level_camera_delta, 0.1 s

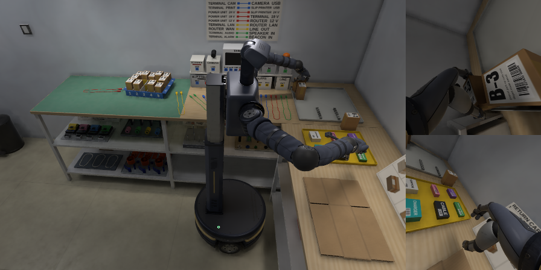R 721 922 986, 25 95 19, 76 -31 57, 64, tips 15 7 124, 24 86 126, 7 87 126, -10 40 66, -21 39 60. L 741 994 1917, -11 86 49, -98 0 -22, 88, tips 14 5 125, 24 -99 125, 6 -98 126, -10 -40 66, -22 -39 60. Base. Camera 1091, -2 62 78, 100 3 0

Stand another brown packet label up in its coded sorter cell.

R500500500t500500500i500500500m500500500r500500500l500500500 L500500500499500499499t501500499m500501500r500500500l500500500
